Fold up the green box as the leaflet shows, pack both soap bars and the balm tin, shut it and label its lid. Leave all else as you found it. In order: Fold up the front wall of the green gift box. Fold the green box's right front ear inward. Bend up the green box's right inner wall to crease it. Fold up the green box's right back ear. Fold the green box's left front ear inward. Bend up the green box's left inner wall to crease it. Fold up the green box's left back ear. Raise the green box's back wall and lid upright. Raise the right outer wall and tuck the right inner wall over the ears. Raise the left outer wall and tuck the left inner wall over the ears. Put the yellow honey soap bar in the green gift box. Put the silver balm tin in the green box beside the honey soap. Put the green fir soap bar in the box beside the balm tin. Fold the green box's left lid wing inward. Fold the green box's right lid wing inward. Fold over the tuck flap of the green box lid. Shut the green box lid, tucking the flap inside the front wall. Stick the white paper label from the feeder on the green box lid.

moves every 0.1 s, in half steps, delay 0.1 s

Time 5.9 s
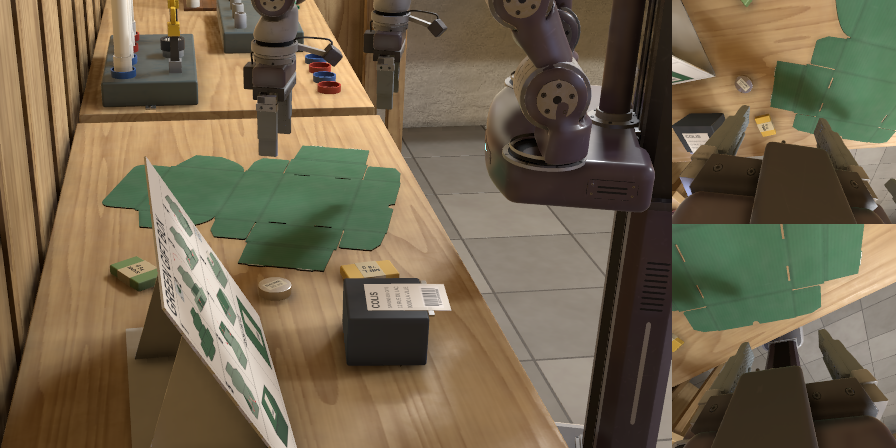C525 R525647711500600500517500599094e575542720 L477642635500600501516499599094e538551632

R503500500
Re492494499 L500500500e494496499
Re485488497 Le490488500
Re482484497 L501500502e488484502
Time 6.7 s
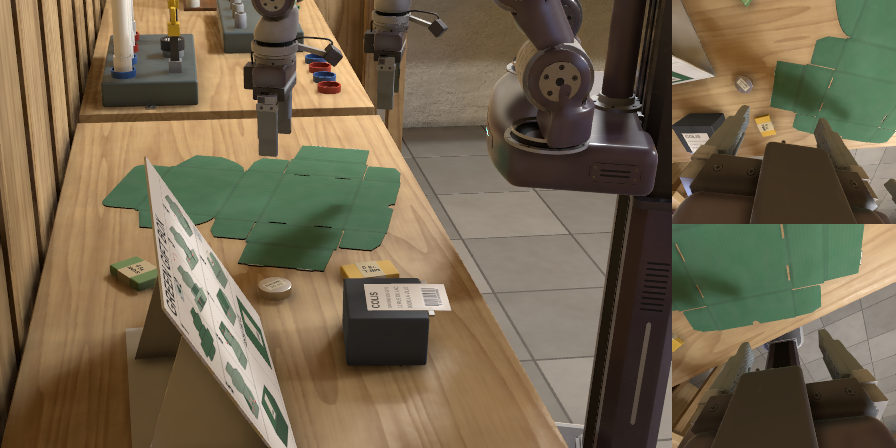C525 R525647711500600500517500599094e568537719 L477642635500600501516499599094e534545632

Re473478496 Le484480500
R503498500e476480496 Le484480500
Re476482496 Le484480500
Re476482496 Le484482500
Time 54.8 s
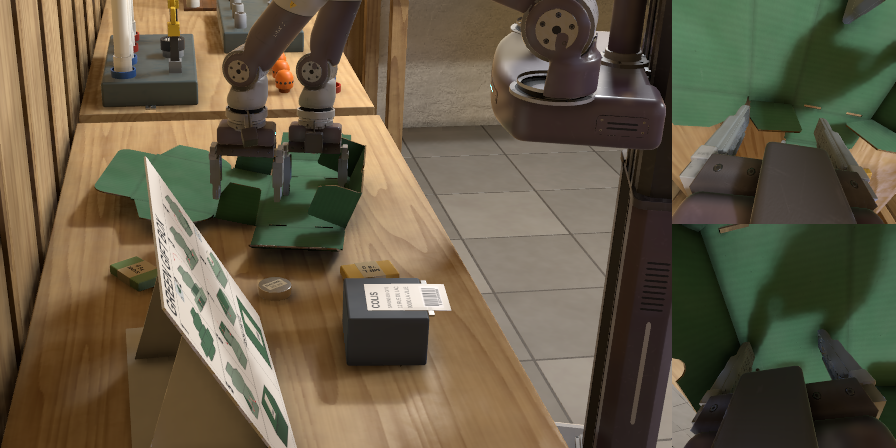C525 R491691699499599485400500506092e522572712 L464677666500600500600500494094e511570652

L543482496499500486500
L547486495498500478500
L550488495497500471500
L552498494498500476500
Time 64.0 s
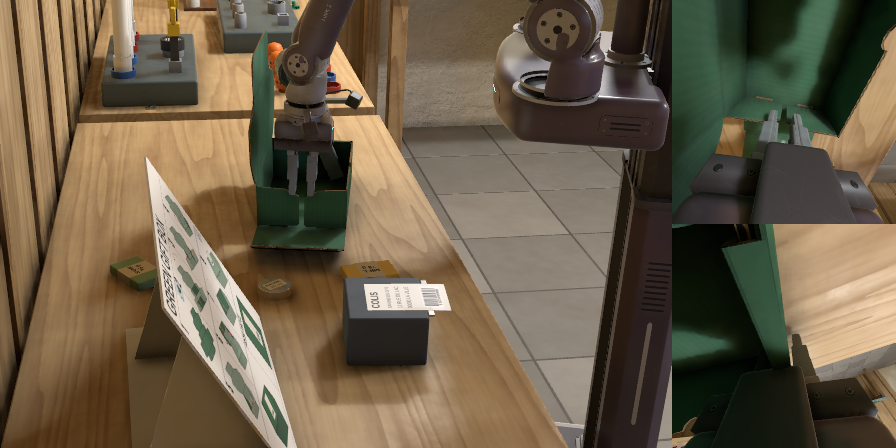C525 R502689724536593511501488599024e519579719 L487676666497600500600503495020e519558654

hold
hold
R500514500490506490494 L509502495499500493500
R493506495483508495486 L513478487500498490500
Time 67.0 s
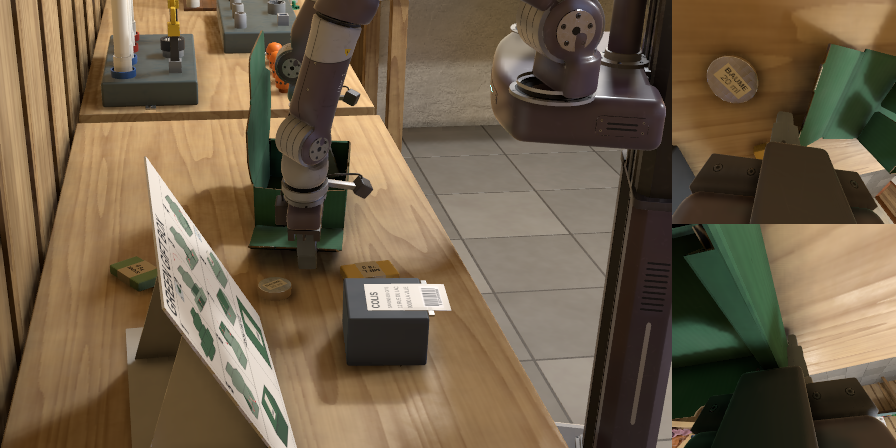C525 R500689722534594498505500600013e519578723 L490688620503598521505479598000e515567614

L487496531517498502500
L494480541521498501500
L502460547526500500510
L508456551528500500500
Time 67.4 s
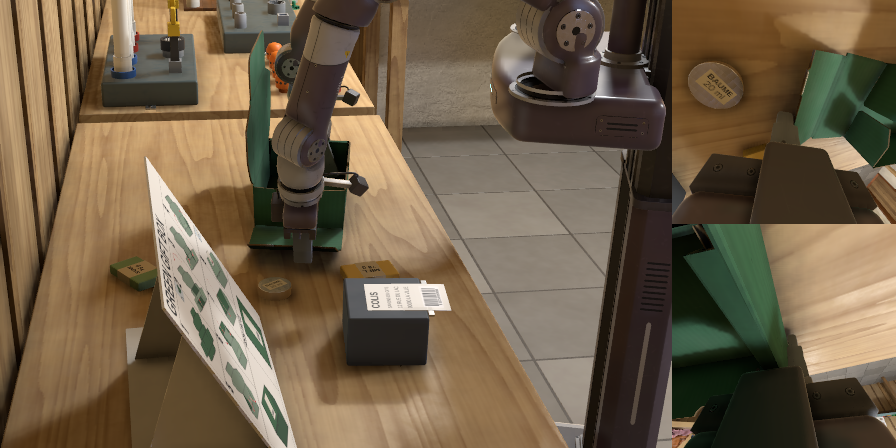C525 R500689722534594498506500600013e519578723 L488685627502595533504467594000e516567614

L508456548528500500540
L508466542527500499500
L512478540524500498527
L515484544514500499500
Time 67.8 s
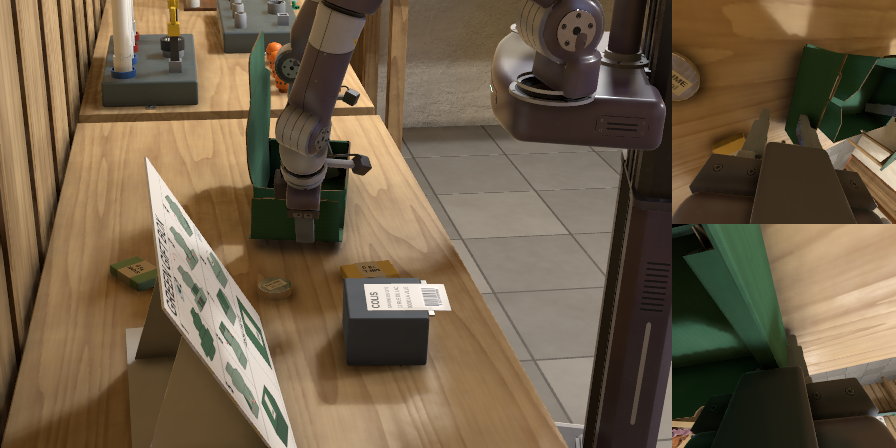C525 R500689722534594499505500600013e519578723 L490678635502587549504451587040e517564614

L518486550506500498505
L522486562
L522488572500502500500
L521494576
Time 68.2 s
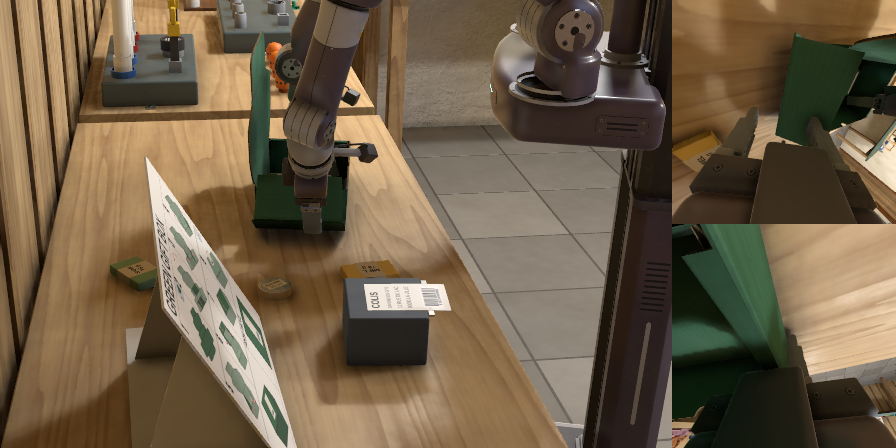C525 R500689722534594499505500600013e519578723 L493675646503584554503446584070e518562619

L519502574500502500496
L521504573496500501500
L520506566488500502500
L514508548477502501500
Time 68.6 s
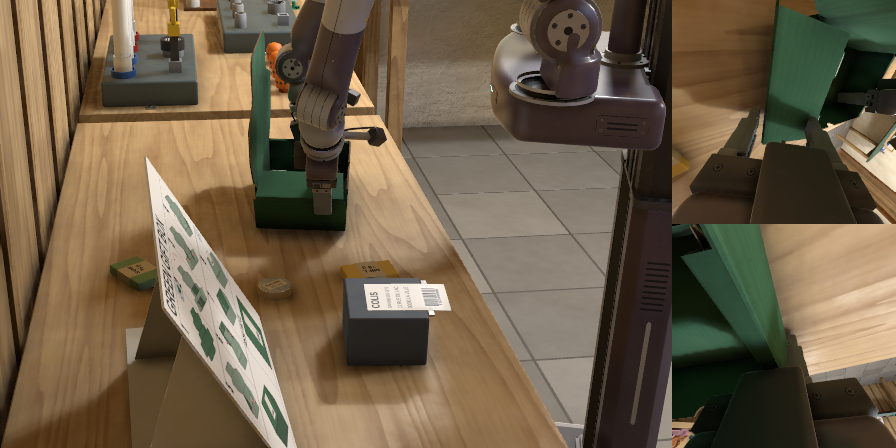C525 R500689722534594499505499600013e519577723 L497675663502585553504447585066e520560631

L507512528469502500500
L503516513464500501500
L501520502464500501492
L499520496466502497500
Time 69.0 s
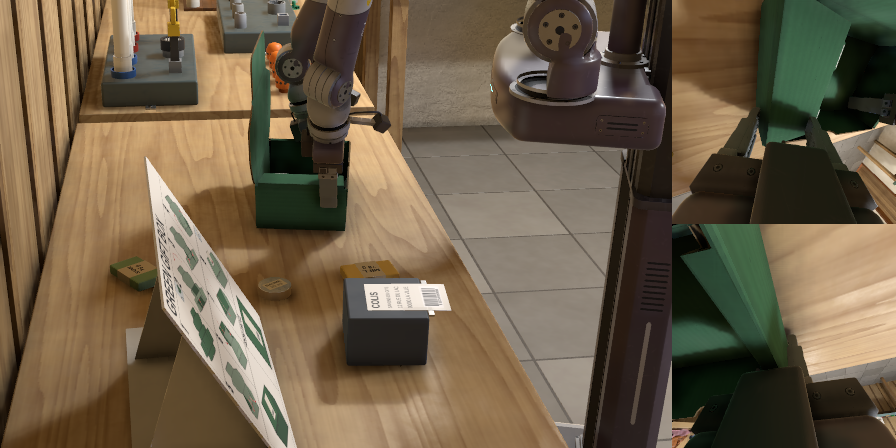C525 R500689722534594499505500600013e519578723 L499678670502595530504470595065e520557648

L499522493467502491487
L500526490467502485500
L500528490469502481490
L499522483475502476485
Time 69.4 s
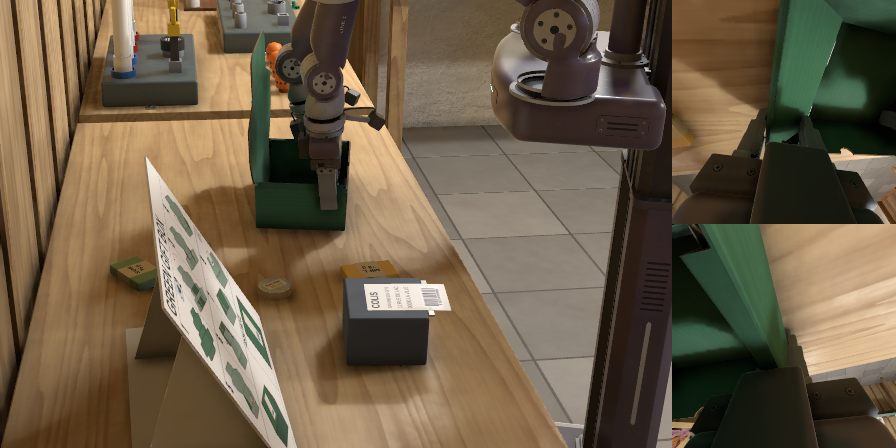C525 R500689722534594499505500600013e519578723 L499682669509599508504491600046e516559655

L497518484484502474490
L498514481488504476490
L498516481488504479490
L500516484488504482500
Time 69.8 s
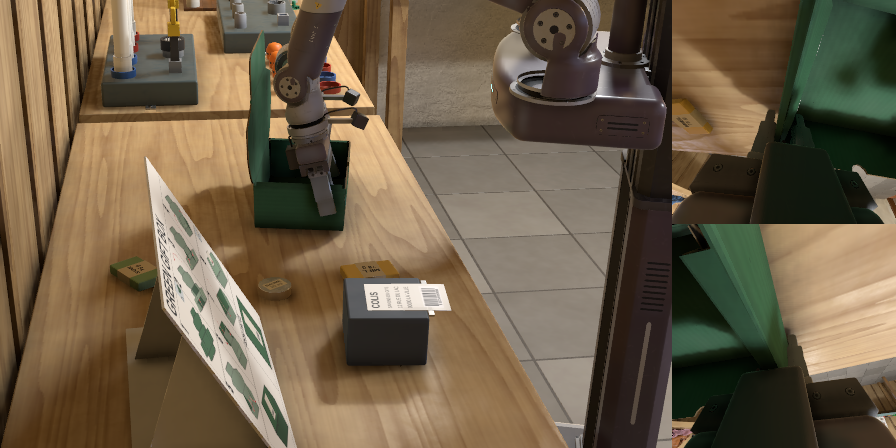C525 R500689722534594498506500600013e519578723 L499684665526596494506504600024e512566657

L500516487489504486500
L502516490492502491500
L502518490495502494500
R508504501501498492500 L502522490497502493500
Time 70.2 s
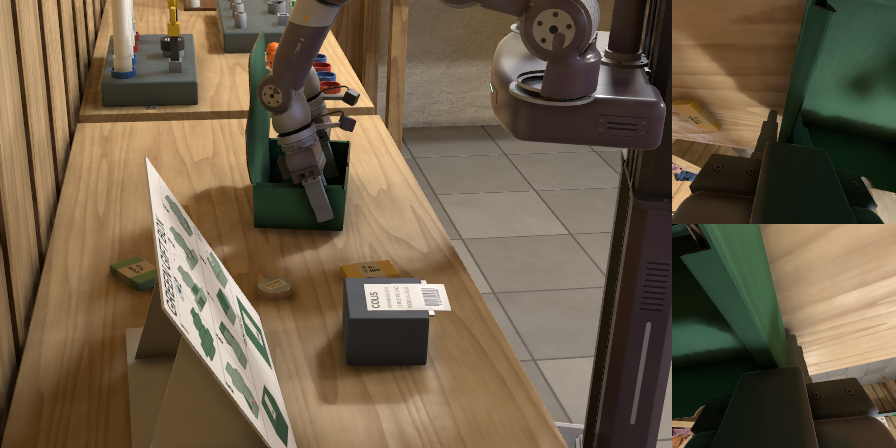C525 R500689722534594498506500600013e519578723 L498687663536593487509510599020e510574658

L502526490497500493504
L504524492498500494500
L504526492
L505524493
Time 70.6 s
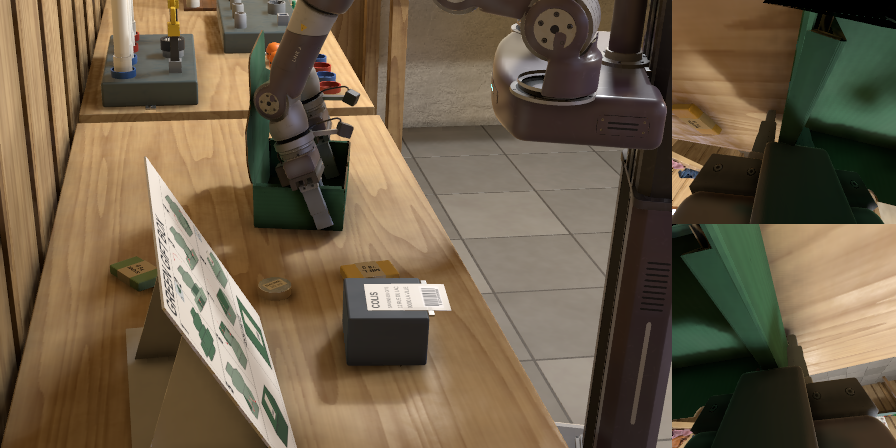C525 R500689722534594498506499600013e519578723 L498690663536592486510511599024e509577658

L506524492498498488500
L506522492497498484500
L509522492
hold
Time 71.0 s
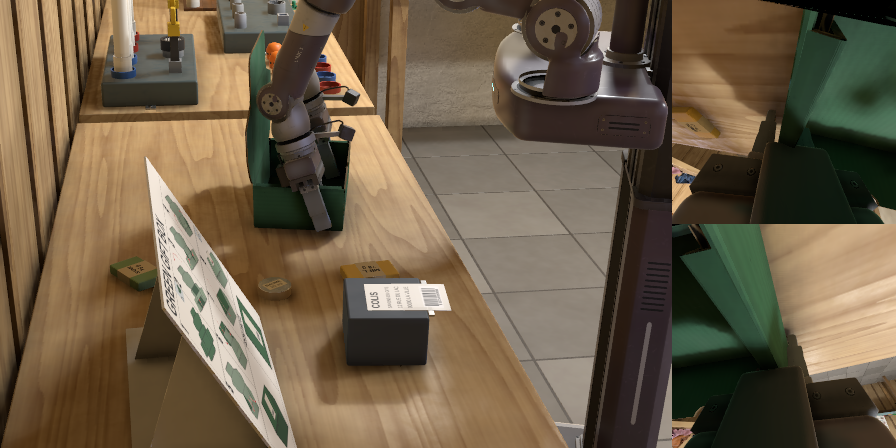C525 R500689722534594498506499600013e519578723 L497690663534593486509511599024e509577658

hold
L509500495498500488496
L510484497499500496500
L507484497498500494497
L506490495
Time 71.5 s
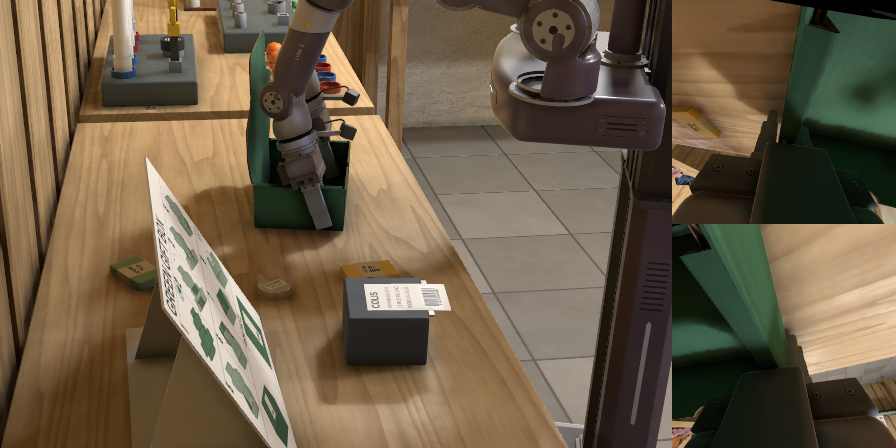C525 R500689722534594498505500600013e519578723 L498689663532594486509511599020e510574658

L505498493
L504504492497500493500
L505510491497500490500
L506516492498502488504
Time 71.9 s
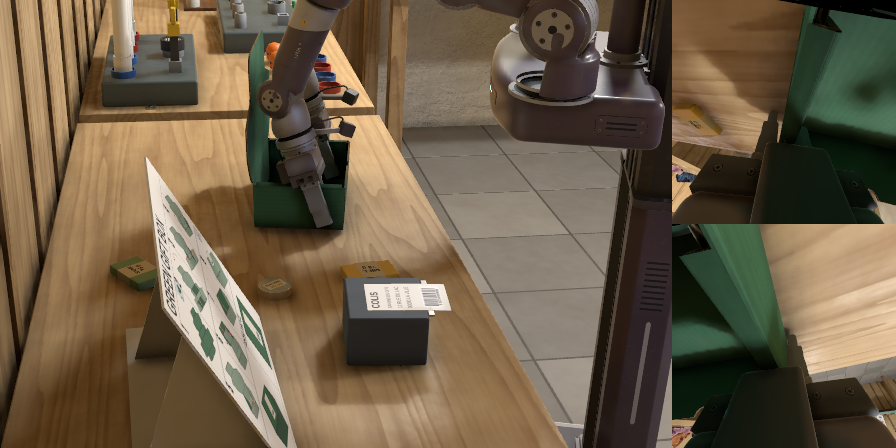C525 R500689722535594498506500600013e519578723 L498689662534593486509511599020e510575658

R508506504 L506520495498502488500
L506524495498500488500
L505524496498500488500
L506524495
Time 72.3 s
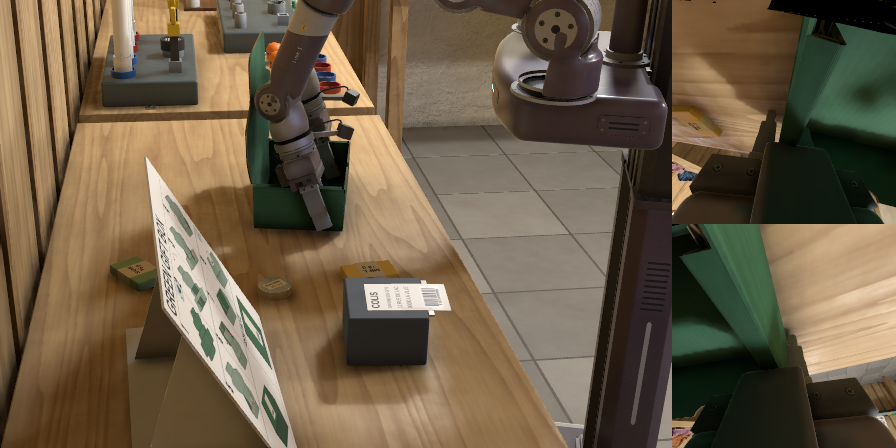C525 R500689722534594498506500600013e519578723 L498690662535593487510511599024e509577658

hold
L509522495
hold
hold
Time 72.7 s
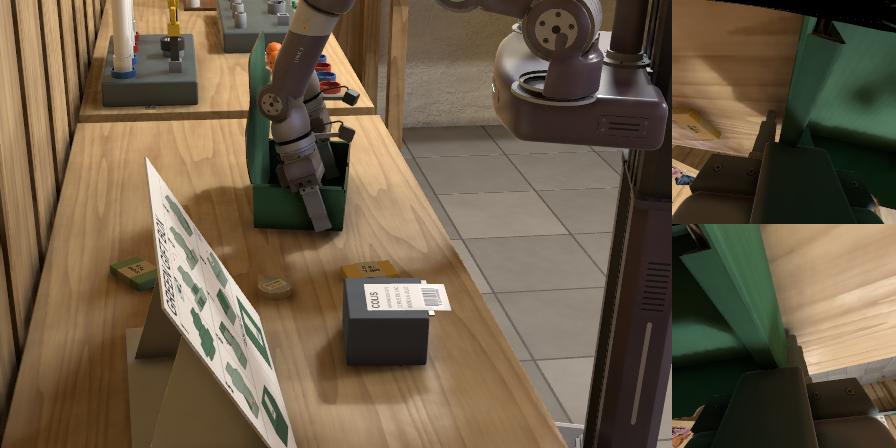C525 R500689722535594498506500600013e519579723 L497690662533593487510511599024e509576658

R497502500500500500500 L497502500500500500500
hold
hold
hold
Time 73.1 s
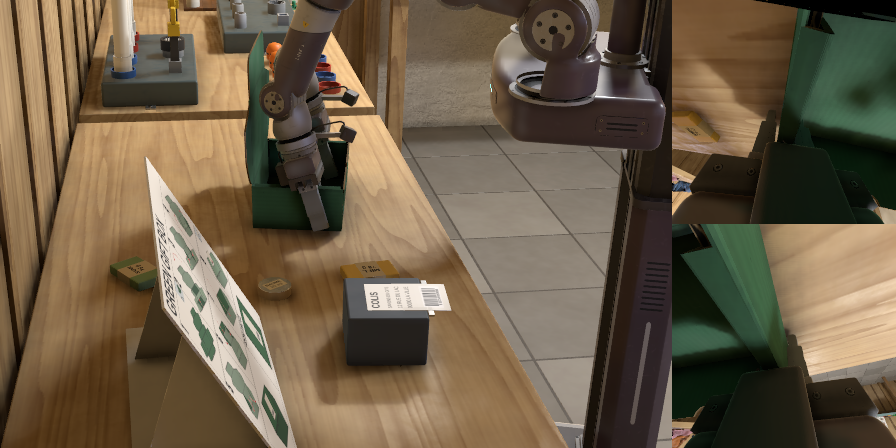C525 R500689722534594498506500600013e519578723 L496690663530595487509511599024e510574658

hold
L513492503503498485509
L516484507506494479500
L514488504506496485500
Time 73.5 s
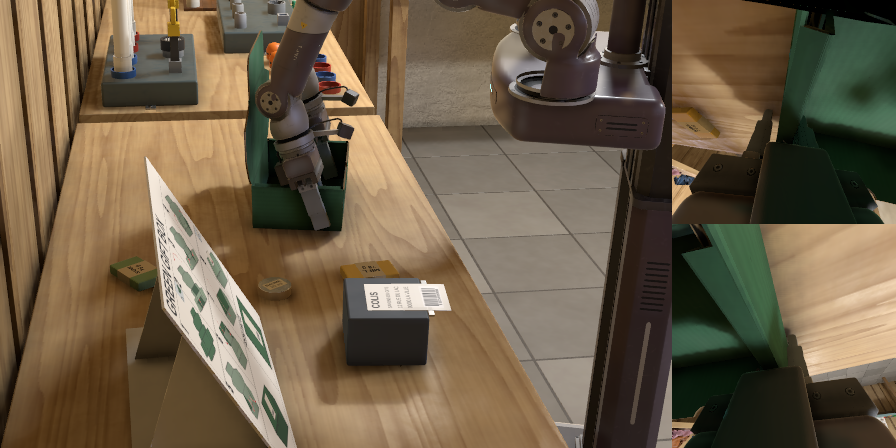C525 R499689722534594499506500600013e519578723 L498689664537592490508508599033e509575657

hold
hold
hold
hold
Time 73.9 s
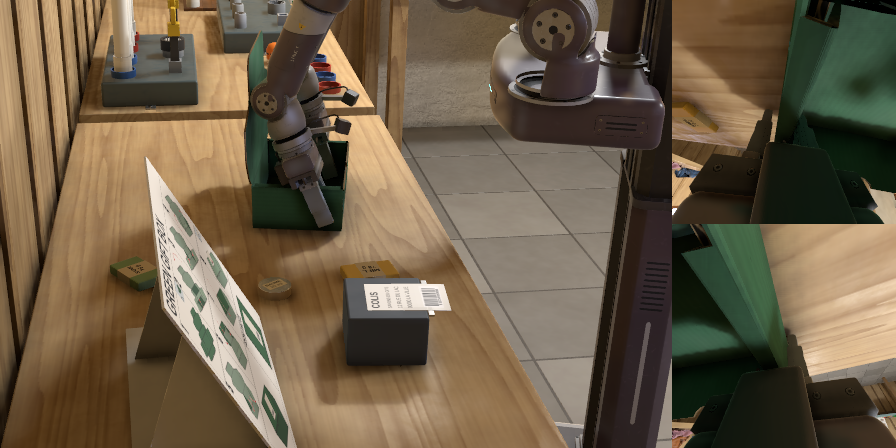C525 R499689722533594498506500600013e519577723 L498688664540591491508506599033e509575657

hold
L501500492494502502487
L501500486490504503500
L501502489493502501500
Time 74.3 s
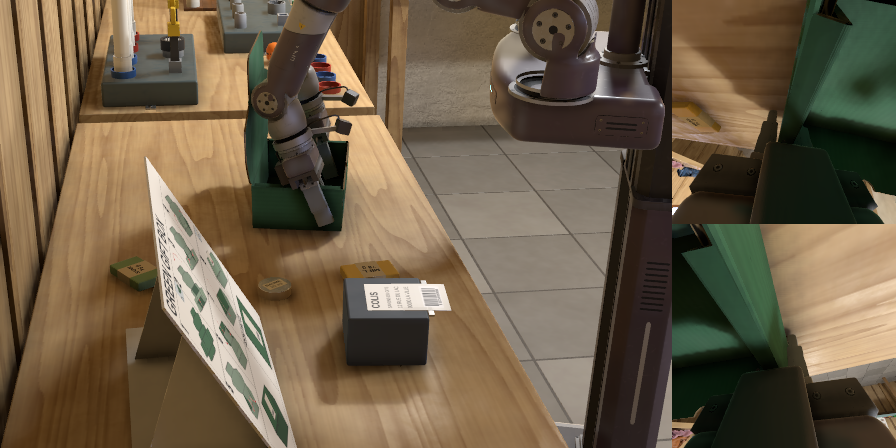C525 R499689721533594498506500600013e519577723 L498688662539591487509510599020e509575657

L502502493
L502506493499500498500
L502512490497500497500
L502518490498500494500
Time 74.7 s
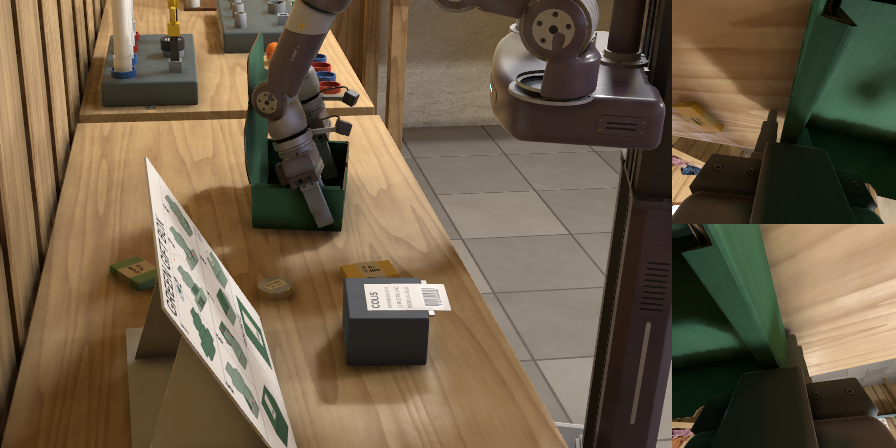C525 R500689721533594498506500600013e519578723 L498688662539591486510511599021e509576657

L504524492499500493500
L505526491498500491500
L504528489498500488500
hold
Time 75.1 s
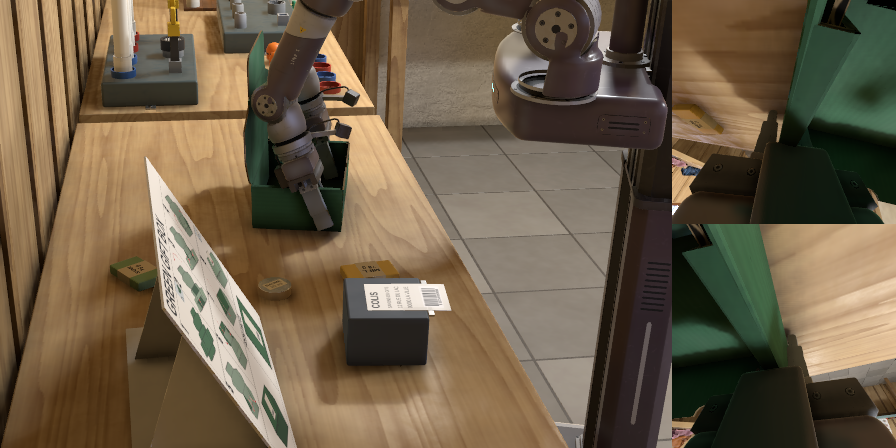C525 R500689721533594498507500600013e519578723 L498690662539591486510510599021e509578657

R496500498500500500500 L496502498500500500500
hold
hold
R503500500
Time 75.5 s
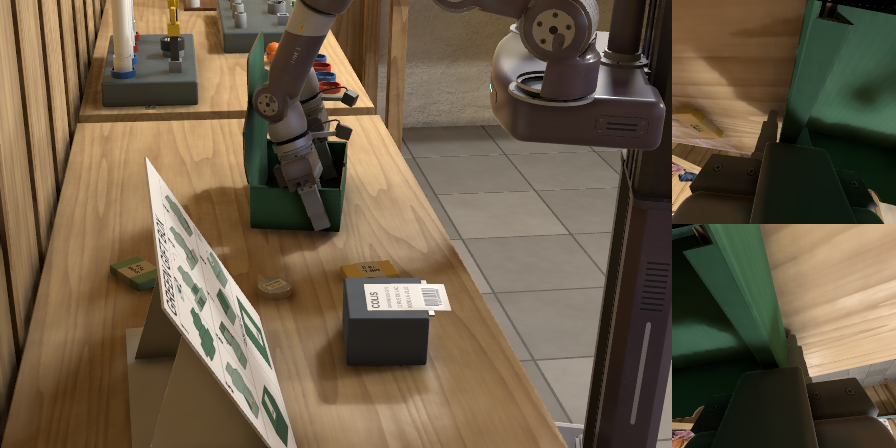C525 R499689721533594498507500600013e519578723 L497690662536592487510510599020e509576657

hold
R503500500500500497515 L506502498499500493508
R501496504503498495500 L504500499505498493500
R498488507508496488506 L504496502511494494506
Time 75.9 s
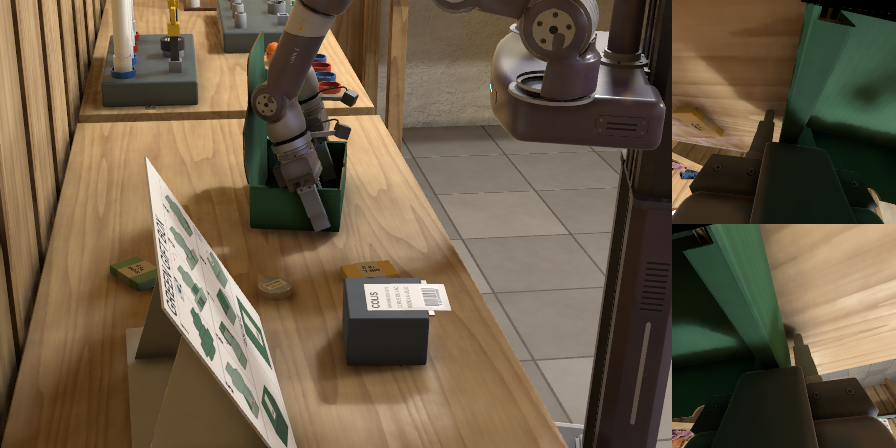C525 R499689721534594499506499600028e519578722 L497689662537592488510509599028e509576657

R497470503505496496500 L503476503513494500500
R497446497494500512516 L501450504514494511516
R492414499494502528500 L491416502511496527500
R479388509498502542505 L478388495506498542507
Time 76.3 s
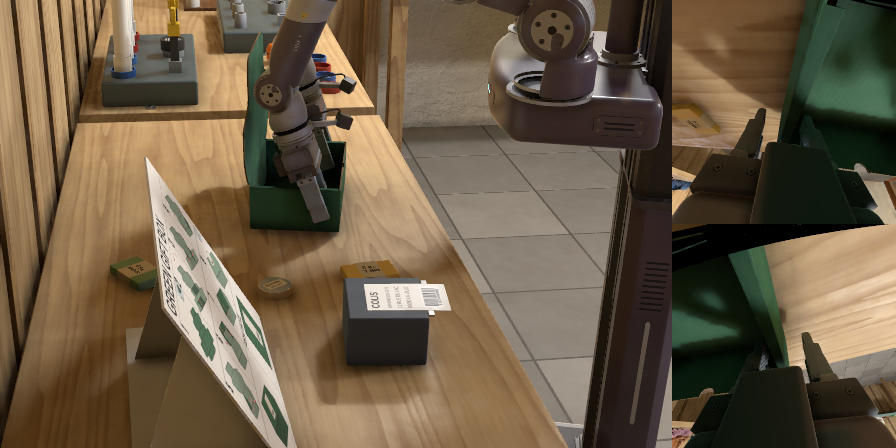C525 R497681722530595499505499600050e520572722 L496682663532595497506501600050e510569654

R499404537502500537500 L492402468501492536500
R536444566501500523505 L525442433498484517510
R555472584501500514500 L545476407498476507500
R561478587502500512500 L553492395498472507509
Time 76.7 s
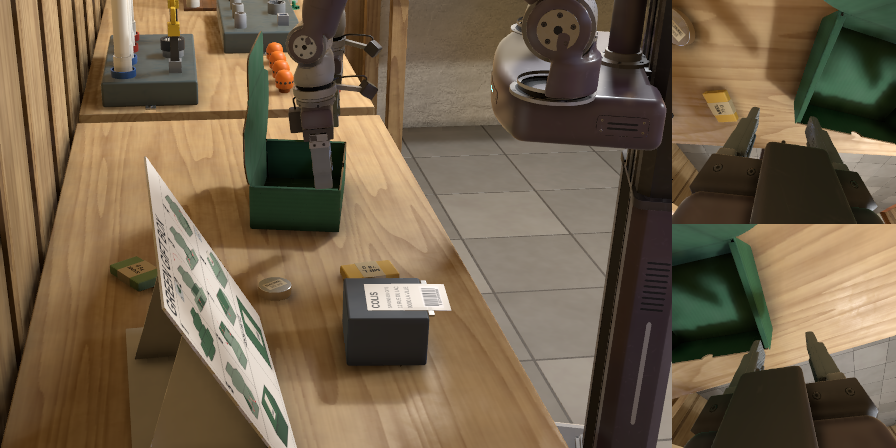C525 R502663735504600499506500600060e533545731 L499664649510600500494501600067e521543643

R546484560501500507500 L560498390498472507500
R522492524 L562500390497472505506
R505498503 L555526403497476505500
L542560419498480504500
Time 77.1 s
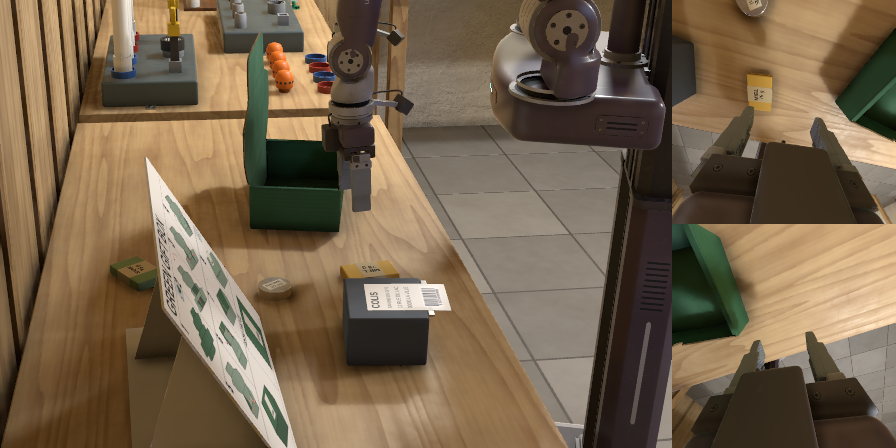C525 R508661743501600499506501600060e537541736 L510665629505600500476501597082e524539631

L530562445497486503500
L514532476498492501500
hold
hold
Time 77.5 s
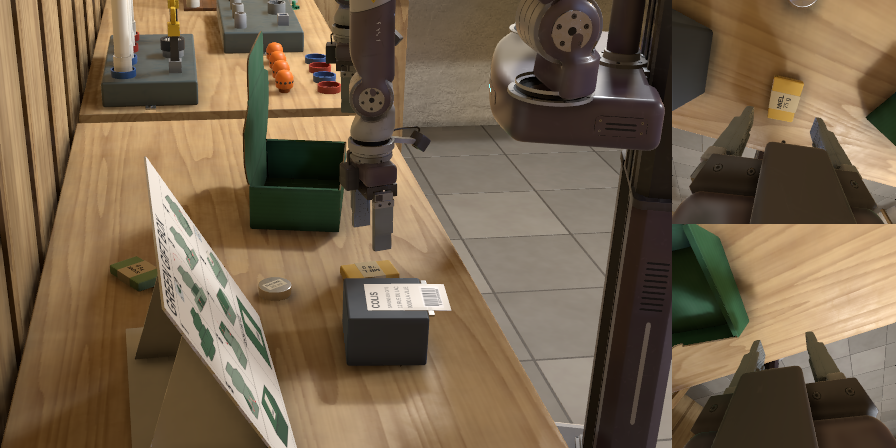C525 R507661742501600500506500600060e537541736 L515675619503600500468501595082e522547620

hold
hold
L502500499
R503500500 L503500497
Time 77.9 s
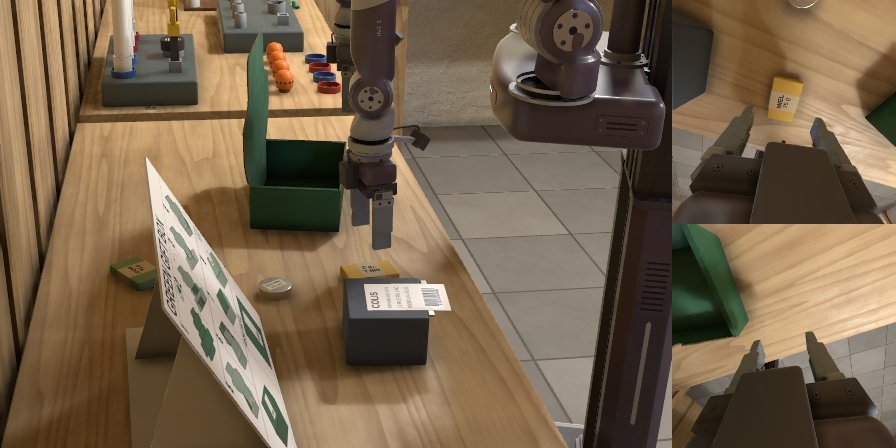C525 R508661743501600500506500600060e537541736 L515674619503600500468501595082e522547621

hold
hold
hold
L500542500500504503494
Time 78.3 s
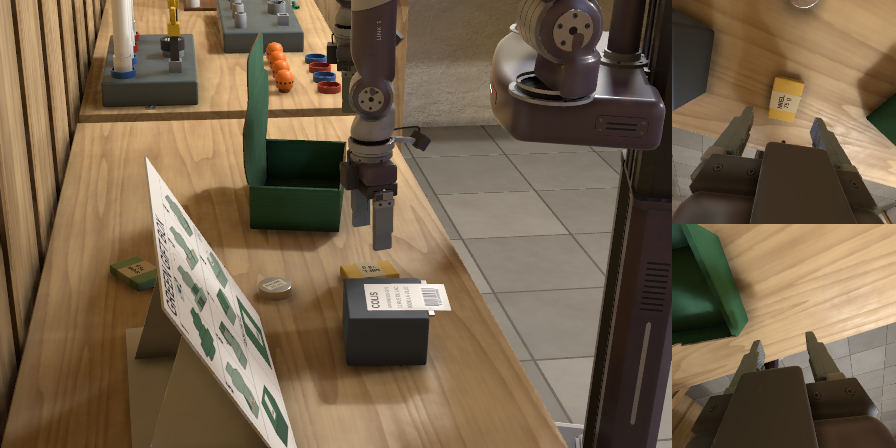C525 R508661743501600500506500600060e537541736 L515675619503600500468501595082e522548620

L500584500501508504490
L504576499500506503500
L504550499
L503528500
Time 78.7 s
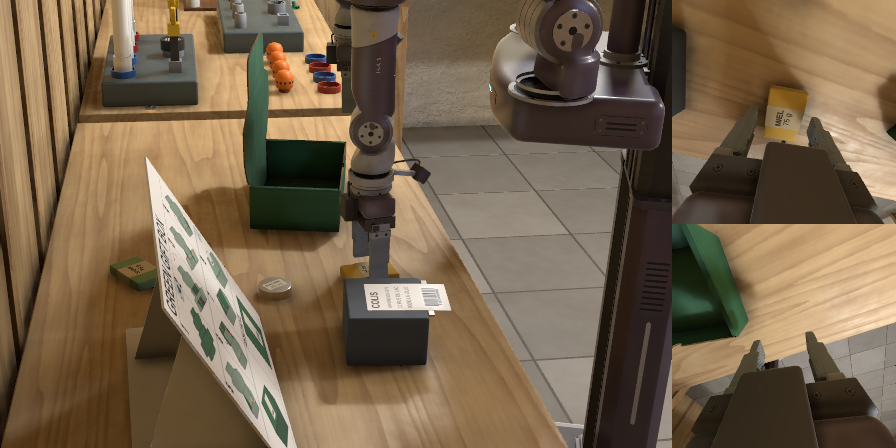C525 R508661743501600500506500600060e537541736 L515690619502600500471501596072e523563620

L501514502500500503476
hold
hold
hold
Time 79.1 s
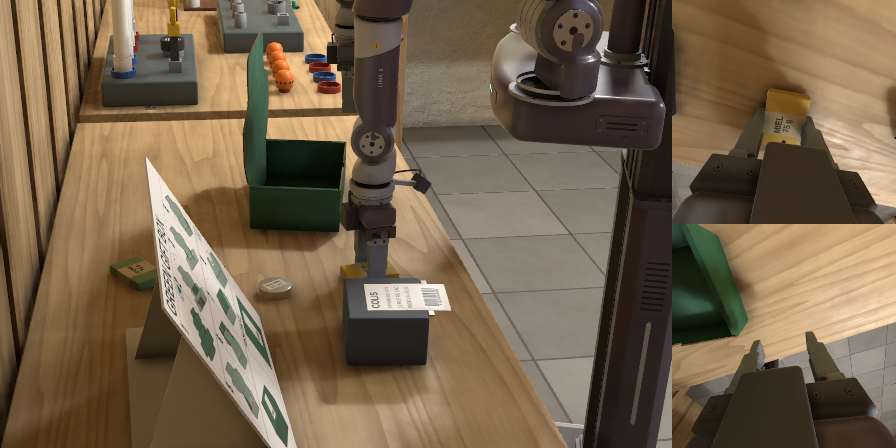C525 R508661743501600500506500600060e537541736 L515692619501600500471500596051e524565620

L502500499500500500495
hold
hold
R503498500 L501490502
L501474502
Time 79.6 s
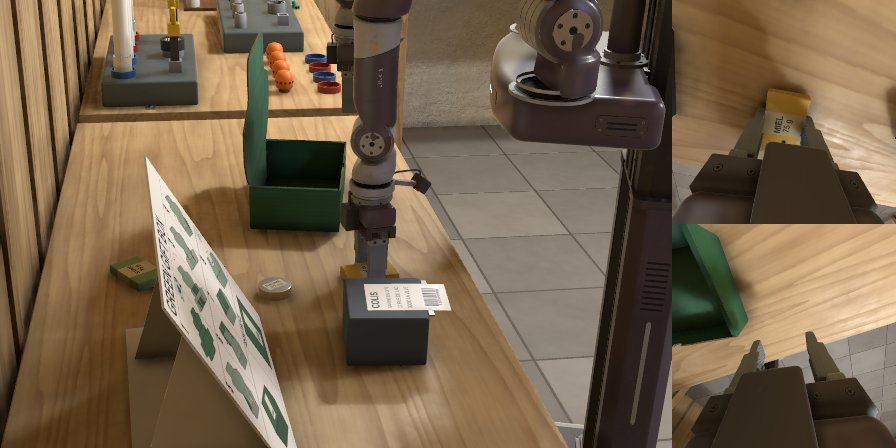C525 R508661743501600500506500600060e537541736 L515692619501600500471500596051e524564620

L502452499
Re500502500 L501436502e492438499
Re502502499 L496434508500502500500e485436507
L491438515
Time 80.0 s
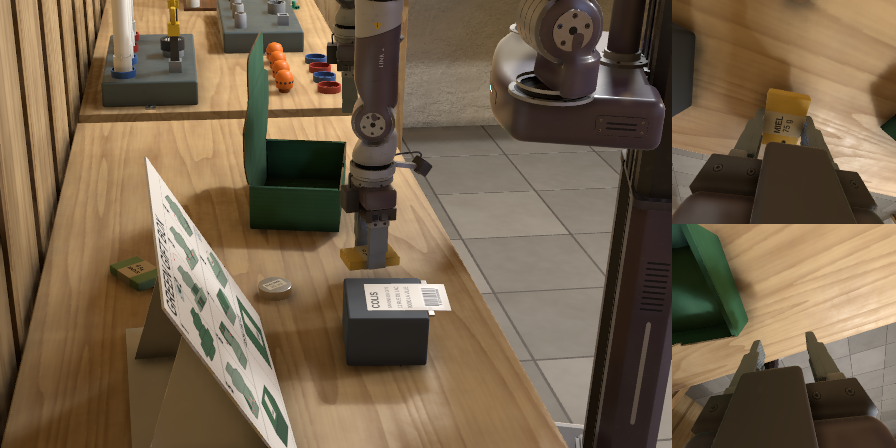C525 R508661743501600500506500600060e537541736 L515680619500600500471500596051e523552621

L491438518500502500500
L487440526502504499500
L474446547502506499500
L459456570502508499500
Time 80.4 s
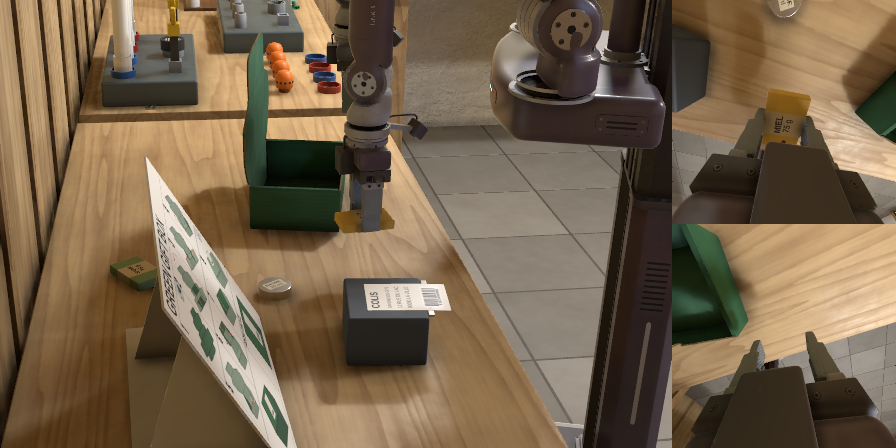C525 R508661743501600500506500600060e537541736 L511667624501600499474501597051e522539627

L445476591502512499500
L435492604500514500500
L439498612501514502500
L448498614501514502500
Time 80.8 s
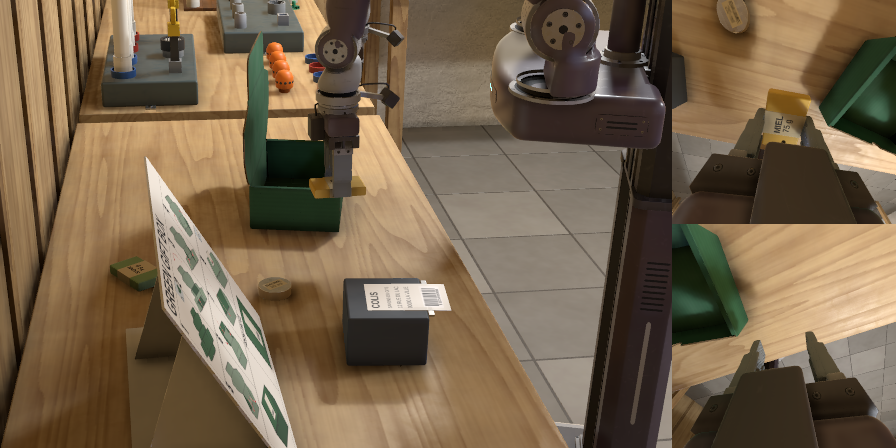C525 R508661743501600500506500600060e537541736 L498663644501600499482502598051e522540643

L461500620503512500500
L470500625503512500500
L474498627501514502500
L476498625501514502500
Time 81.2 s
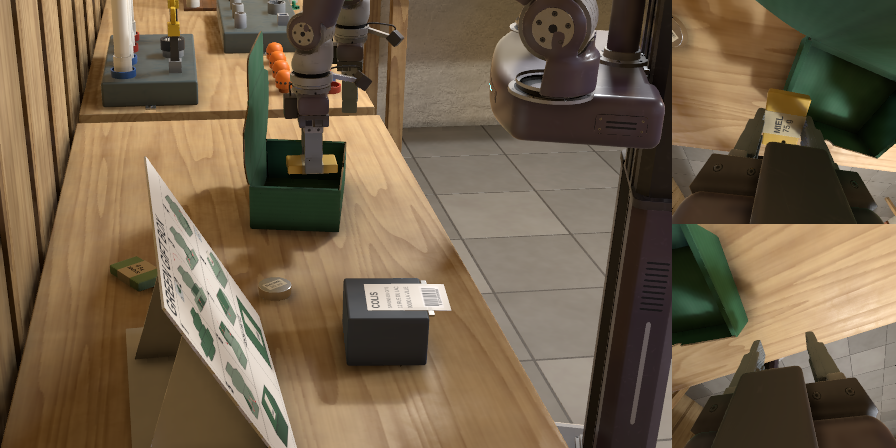C525 R508661743501600500506500600060e537541736 L490663667501600499490501600051e522544655

L473500625503514500500
L474504624503514500500
L475522615503512500500
L481536598503510500500
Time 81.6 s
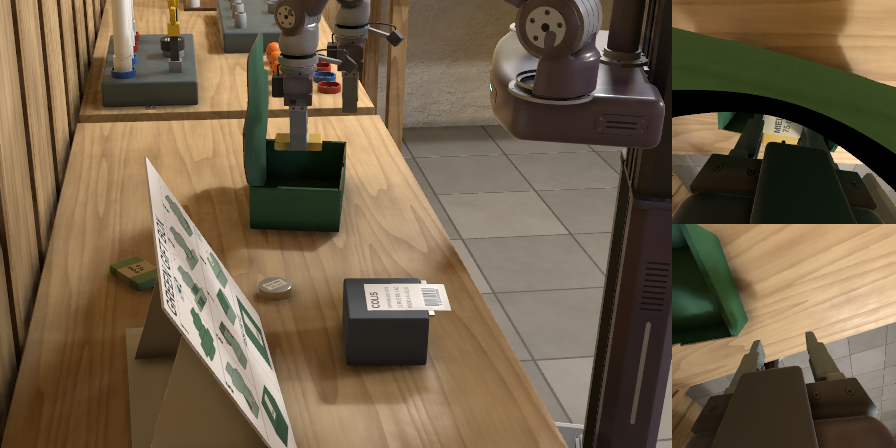C525 R508661743501600500506500600060e537541736 L484663694501600499501501600051e523553669

L491526556
hold
hold
hold
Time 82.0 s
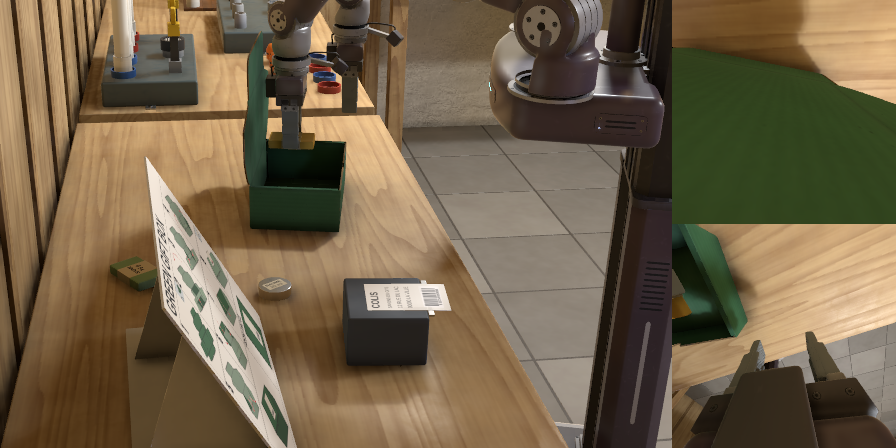C525 R508661743501600500506500600060e538541736 L482669708501600500505500600051e522564676

hold
L500506500
L501546502500500503500
L501584502
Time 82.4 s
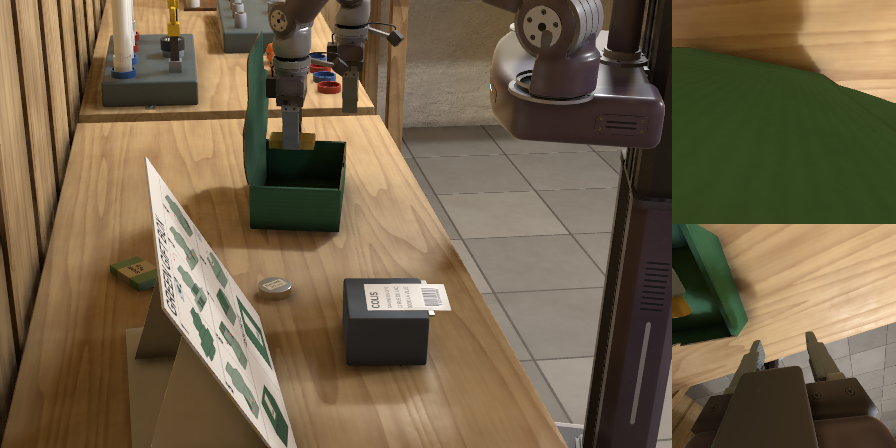C525 R508661743501600500506500600060e537541736 L482669708501600500505500600051e522564676

L502590499
L502574499
L502550499
L503530497501502502510
